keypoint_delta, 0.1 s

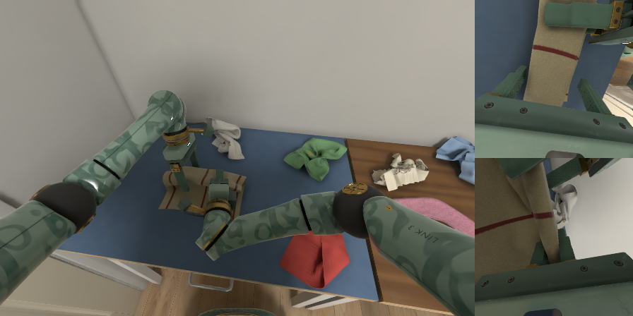R -52 543 354, -4 30 95, 7 -95 30, 17. L -137 536 350, 16 93 -33, -15 -31 -94, 90. Base. Head 0 52. Camera 1382, 0 79 62, 100 0 0

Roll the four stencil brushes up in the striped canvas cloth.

R500500500501490503499509497 L501504499499500500500500500 B500500500 E500500
